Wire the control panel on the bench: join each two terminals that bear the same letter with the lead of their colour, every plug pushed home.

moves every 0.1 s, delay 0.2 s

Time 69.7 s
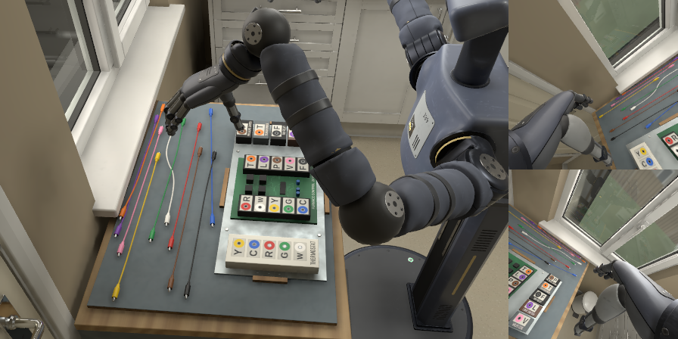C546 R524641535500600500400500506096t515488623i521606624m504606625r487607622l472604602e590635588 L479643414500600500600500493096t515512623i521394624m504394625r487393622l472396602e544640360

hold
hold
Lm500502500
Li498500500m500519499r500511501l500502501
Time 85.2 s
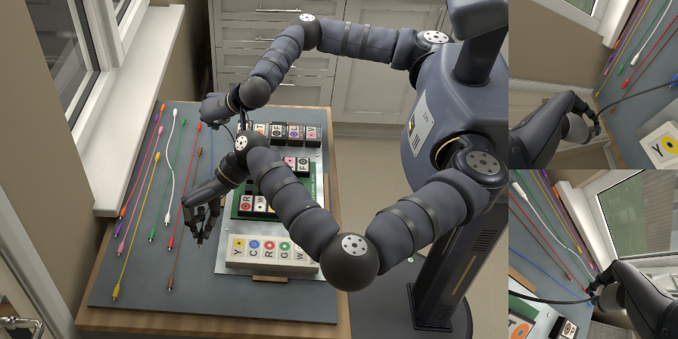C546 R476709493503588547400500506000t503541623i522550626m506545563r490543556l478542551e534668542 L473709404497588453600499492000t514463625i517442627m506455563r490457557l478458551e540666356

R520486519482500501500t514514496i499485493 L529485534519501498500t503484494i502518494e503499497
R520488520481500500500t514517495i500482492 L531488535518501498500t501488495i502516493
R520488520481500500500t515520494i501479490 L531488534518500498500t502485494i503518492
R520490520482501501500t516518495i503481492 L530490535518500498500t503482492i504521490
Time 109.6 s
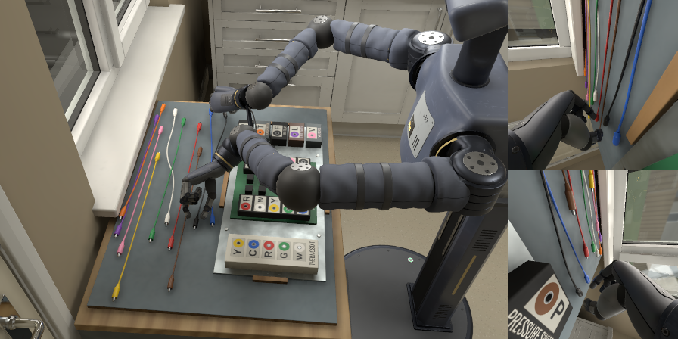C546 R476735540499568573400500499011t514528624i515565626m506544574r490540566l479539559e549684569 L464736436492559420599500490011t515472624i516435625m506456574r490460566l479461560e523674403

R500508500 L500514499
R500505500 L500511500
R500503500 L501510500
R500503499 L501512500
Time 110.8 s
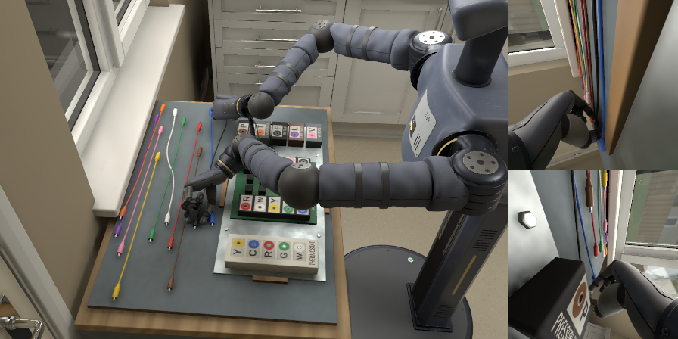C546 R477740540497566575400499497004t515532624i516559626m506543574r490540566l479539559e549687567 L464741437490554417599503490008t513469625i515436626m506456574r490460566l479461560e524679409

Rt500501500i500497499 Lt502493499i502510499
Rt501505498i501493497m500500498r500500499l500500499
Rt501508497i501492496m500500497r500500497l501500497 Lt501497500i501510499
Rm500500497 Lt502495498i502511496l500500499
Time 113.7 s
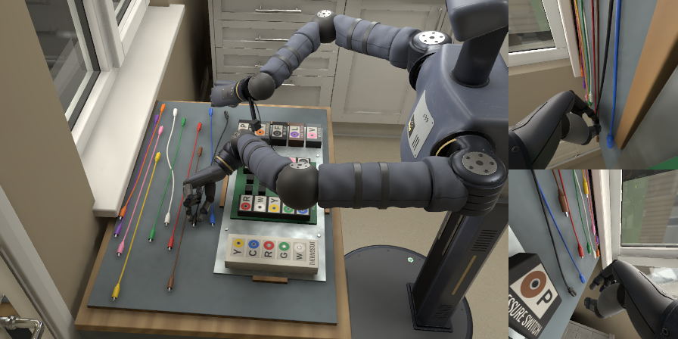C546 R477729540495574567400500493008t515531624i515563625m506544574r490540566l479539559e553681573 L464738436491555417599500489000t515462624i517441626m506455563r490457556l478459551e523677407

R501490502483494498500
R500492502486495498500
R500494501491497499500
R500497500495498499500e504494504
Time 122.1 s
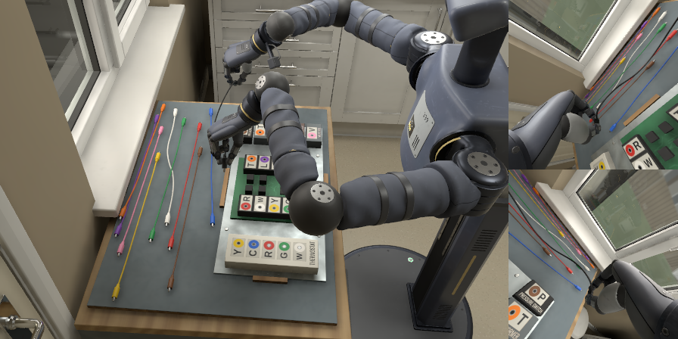C546 R487701531493598521400494494000t515537624i516558626m507545563r490542556l478542551e564675584 L485701452498598479599499486000t515461624i517440627m506455563r490457556l478459551e528662379

R519492497481503499500 L532493514518501497500t502486495i502515495r500500499
R520499495481503499500 L534499516518501496500i502515495
R521505493482502499500 L536505519519501497500
R522509492482502499500t502516494i503485495 L537509520519500497500
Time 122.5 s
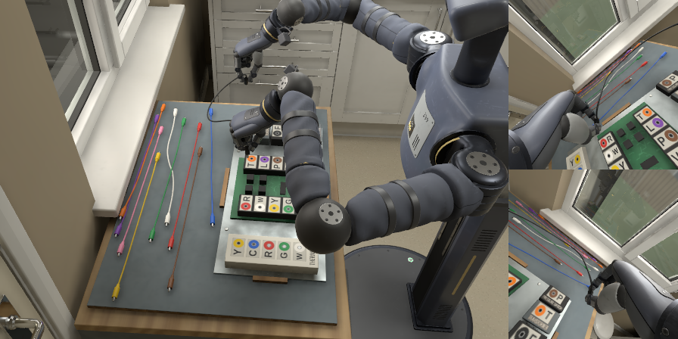C546 R495697529495600492400495500000t515537624i516558626m507545563r490542556l478542551e574675590 L499697458502600507599499484000t516461624i516440627m506455563r490457556l478459551e531665372

R523511492481502499500 L539511521518500497500
R523513492482502498500 L538512521517501497500
R522514491483502499500 L536514520516501497500
R518518490487502499500 L530518517513501498500e502524502
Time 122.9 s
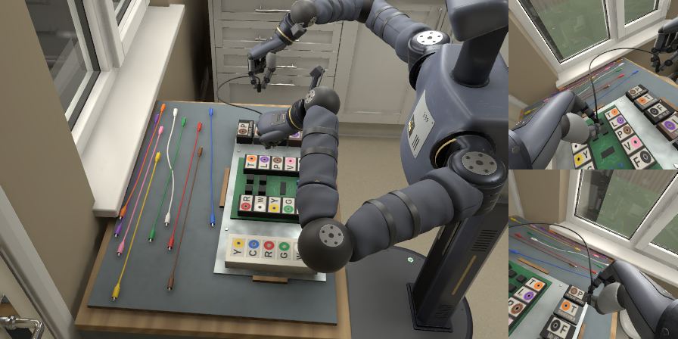C546 R505700524495594465400497504000t515538624i516559627m507545563r490542556l478542551e587678596 L515700468506594534599500484000t516461624i516440627m506455563r490457556l478459551e532674369

R515522490491501499500 L524522514509501499500e501521504
R511525490e511500503 L516526512505500499500
R508528490498500500500 L511528510
R506527491 L509528509
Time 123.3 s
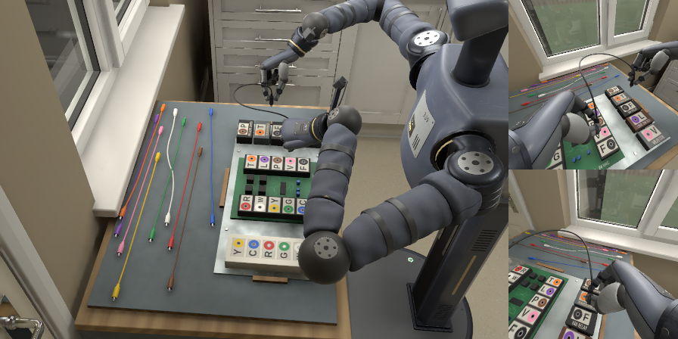C546 R513708519496585448400499507000t515538624i517559627m507545563r490542556l478542551e598678599 L529707477509585552598500482000t516461624i516440627m506455563r490457556l478459551e533685370

R506526491 L509526507
R505519493 L506519505
R504513495 L504512503
R502506498 L502506502
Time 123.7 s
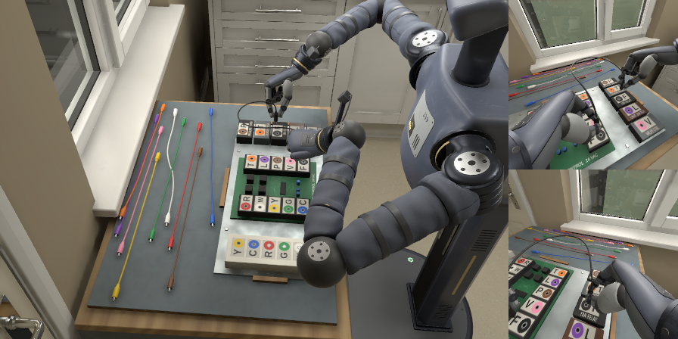C546 R516719515496584446400500507000t515538624i517559627m507545563r490542556l478542551e599680599 L533719481510584553598500482000t516461624i516440627m506455563r490457556l478459551e533694373

hold
hold
hold
hold
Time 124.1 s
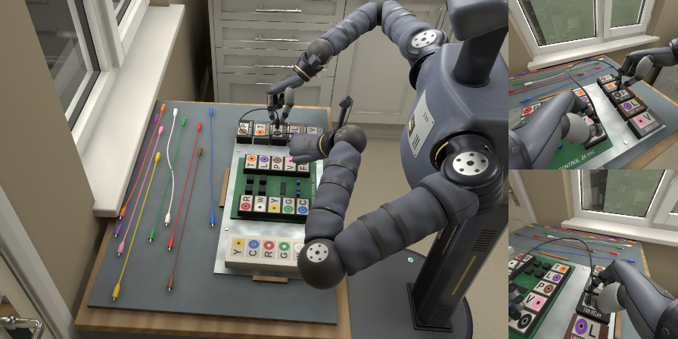C546 R517723514496584446400500507000t515538624i517559627m507545563r490542556l478542551e599681598 L534723482509584553598500482000t516461624i516440627m506455563r490457556l478459551e534696375

hold
hold
hold
Lt501486494
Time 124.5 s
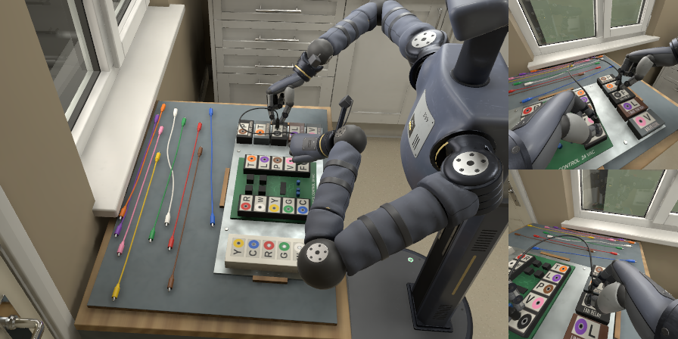C546 R517723514496584446400500507000t515538624i517559627m507545563r490542556l478542551e599681598 L534723482509584553598500482000t516461624i516440627m506455563r490457556l478459551e534696375

hold
R500500499501500500500 L501501500
R500501499503500500500 L501503500500500503500
R500503499504500501500 L502506500500500505500
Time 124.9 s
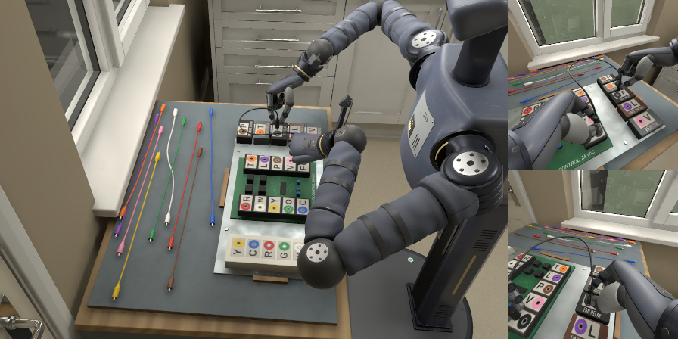C546 R517723514496584446400500507000t515538624i517559627m507545563r490542556l478542551e599681598 L534723482509584553598500482000t515461623i516440627m506455563r490457556l478459551e534696375

R501504498504500501500 L503507500501500506500
R501505498503500500500 L503508500501500505500
R501505499502500500500 L501507500
R500506500 L500506500500500501500
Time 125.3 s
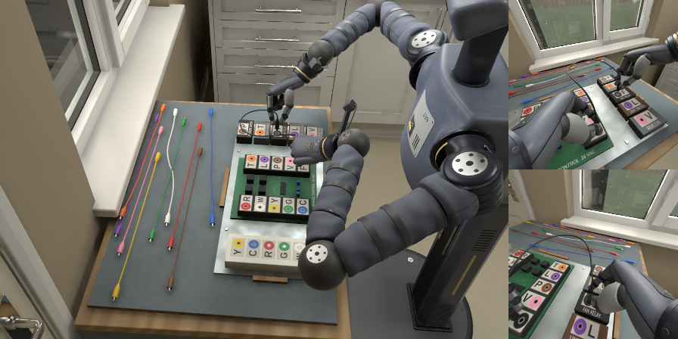C546 R517724514495587450400498507000t515538624i517559627m507545563r490542556l478542551e597682598 L535725482504584553598506482000t515461623i516440627m506455563r490457556l478459551e534699375

R500505500t503516495i501485495 L500505500
R500504500 L500504500
hold
hold
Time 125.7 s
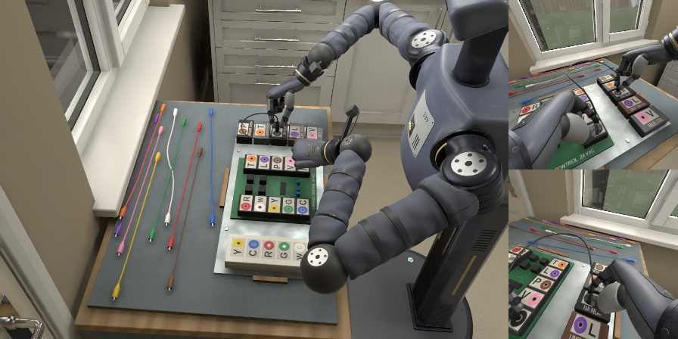C546 R517726514495588452400498507000t515538624i516559627m507545563r490542556l478542551e596683598 L535727482502584554598509483000t515461623i516440627m506455563r490457556l478459551e535701375

Rt503518493i504480493 Lt501484494i503518494
Rt503521491i504477491 L500501500
Rt503522490i504476490 Lt501482493i503521493
Rt502515494i502483494m500500499r499501499 Lt502479491i504524491
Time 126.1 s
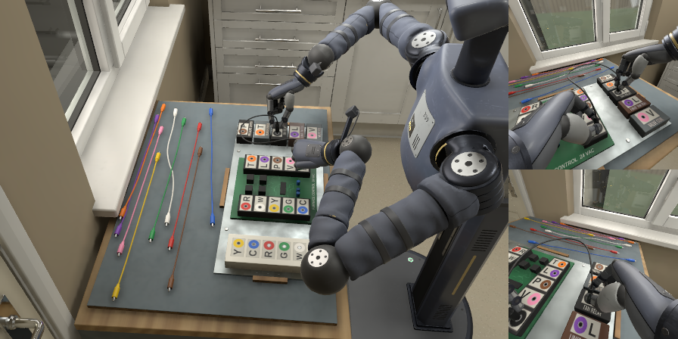C546 R517727514495588452400498507000t516539624i516560627m507545563r490542556l478542551e596683598 L535728482502584554598509483000t515460623i516440627m506455563r490457556l478459551e536701375

Rt502517493i504481493 Lt503477490i505526489
Rt502520492i504478492 Lt503475489i506528488
Rt502517493i502481493 Lt503473487i506531486
Rt502514495i501484495 Li506530486
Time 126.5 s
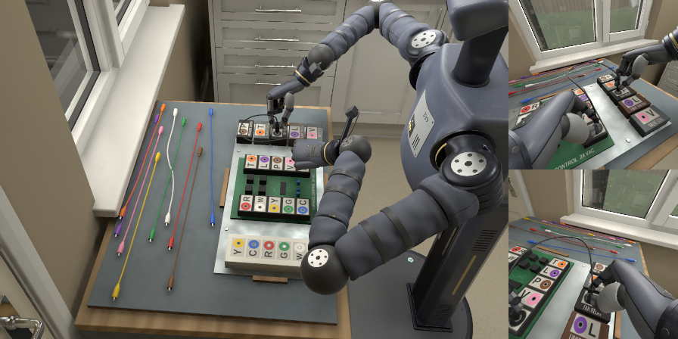C546 R517727514495588452400498507000t516539624i517560627m507545562r490543556l478542551e596683598 L535728482502584554598509483000t515460623i515440627m506455563r490457556l478459551e536701375

Rt502516494i502482494
Rt502519493i503479493
R500501500t503522491i504475490
R501503500t503524489i505473488m500500501 L501503500
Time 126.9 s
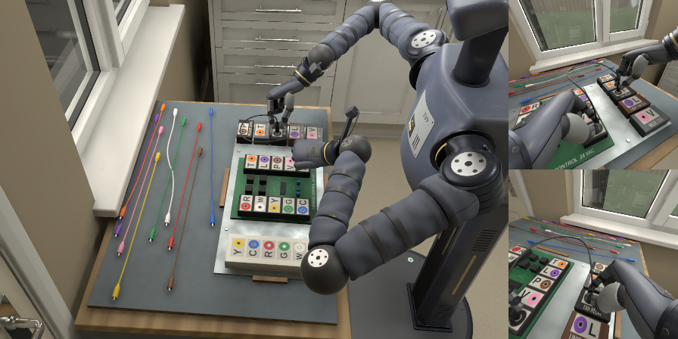C546 R517727514495588452400498507000t516539624i516560627m507545562r489543556l478542551e596683598 L535728482502584554598509483000t515460623i515440627m506455563r490457556l478459551e536701375

R501505500t504527487i506470486 L501505500
R501507500t503529486i506469486 L501507499
R501508501t503528486 L501508499e501501498
R502509501 L501509499
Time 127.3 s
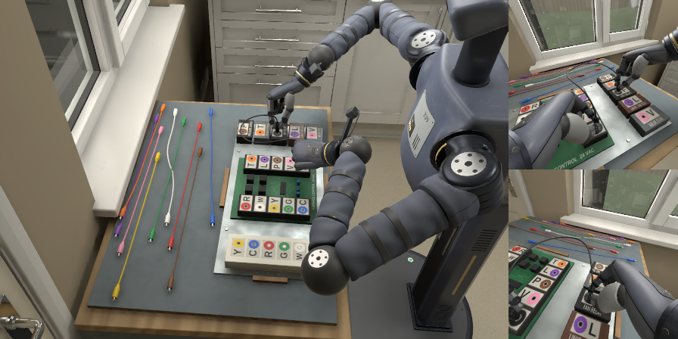C546 R517727514494587452400498507000t516540624i516560627m507545563r489543556l478542551e596683598 L535728482502584554598509483000t515460623i515440627m506455563r490457556l478459551e536702374

R502509501t503527487i506468485 L501509500
hold
hold
R501505500t502524489i505470487 L501505500t502477489i505529488
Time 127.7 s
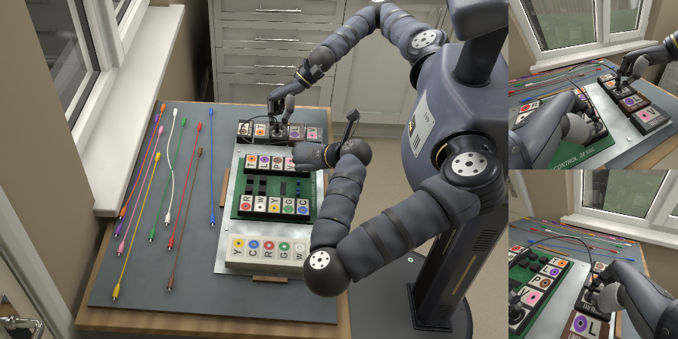C546 R518728514494587452400497507000t516541623i516560627m507545563r489543556l478542551e597683598 L535729481501584555598510483000t516459623i515440627m506455563r490457556l478459551e536702374

R501503500t501511496i502486496 L501503500t500489496i502514496
R500503500t500499500i500501500 L500502501t500501500i499500500
R500502500t500498500i499502500 Lt500502500i499499500
Rt500497500i500502500 L499502501t500503500i500498499
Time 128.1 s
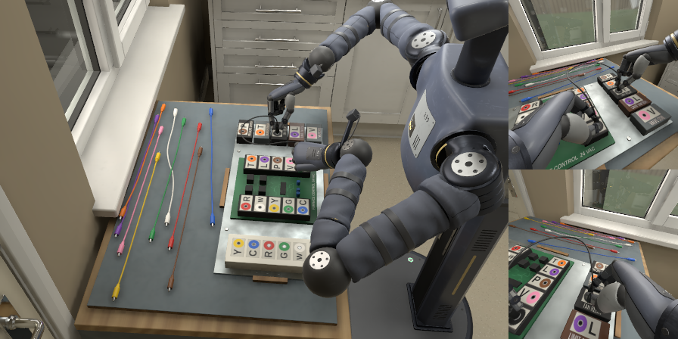C546 R518728514494587452400497507000t516540624i516561627m507545563r489543556l478542551e597683598 L535729481501584554598510483000t516459623i516439627m506455563r490457556l478459551e536702374

R498500500t500497500i500503499 L499500501t500503500i500497499
R498498500t499493500i499505498m500500502r500499502l500499501 L499496500t500507501i500495499m500500502r500501502l501501502
R498495500t499493501i499502499m500499506r500498506l500500503 L499494500t500507501i500498499m500502507r500502506l501503503
R498493499i499500499m500499504r500499504l500499504 L499493500i500501500m500501504r500501504l501502505
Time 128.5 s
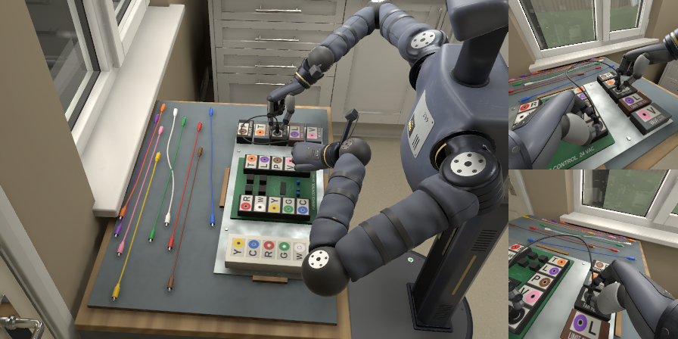C546 R518729514495588452400498507003t516537624i516564627m507545563r489543556l478542551e597684598 L535730482502584554598509482002t515463623i515436626m506455563r490457556l478459551e536702374

R498493499i500498500m500499507r501497504l501497504 L498492501i500502500m500501506r500503504
R498494499i500498500r501498504l501498505 L498492501m500500505r500502504l500500503
R498495500i500498500m499500505 L499494501m500500505
Rr500500502 L500496500l500500502
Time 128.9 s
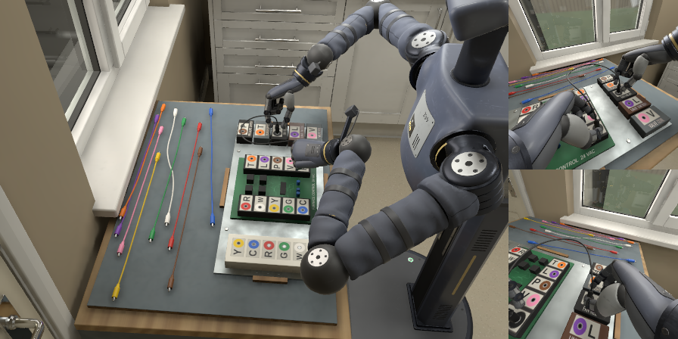C546 R517726514495588452400498507010t515530625i515566626m507544569r490541561l478540555e596683598 L534727482502584554598509483009t515469624i515435626m506456569r490459561l479461556e535700374

Rm500500502r500500502l500500501 L500499500m500500502r500499502
Ll501500502
Rt500505500i501495500r500501502 Lt500497500i501506499
Rt500506500i501494500 Lt500496500i501507499l500500501
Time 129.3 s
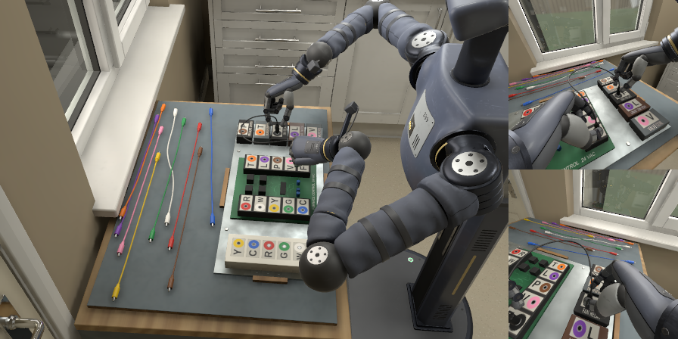C546 R516725514495588452400498507009t515530625i515564626m506543574r491539565l478539559e595683597 L534725482502584554598509483009t515470624i515435626m507456574r490460565l478461558e535699375

Rt500506500i501494500 Li500506500
Rt500506500i501494500 Lt500496500i500504500
Rt500506500i501494500 Li500504500
Rt500500499i501494499 Lt500497500i501505500
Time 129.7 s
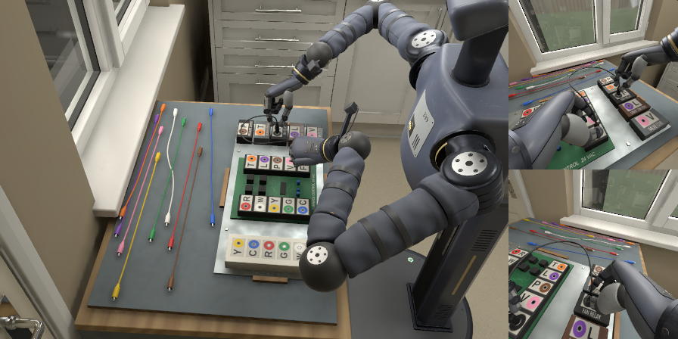C546 R516725514495588452400498507001t515535625i516559626m506543574r491540566l478539559e595683597 L534725482502584554598509483002t515466624i516441625m507457574r490460566l479461560e535699375

Rt500505498i500494498r500500499 Lt499496500i500502500
Rt501513495i502489495m500500497r500500497l501501498 Lt500495499i501506498m500500499l501500499
Rt502521493i503484493 Lt501489496i502511495m500500497r500500497l501500498
Rt502520492i503482492m500500497r500500497l501501497 Lt502484494i503516493l501500497
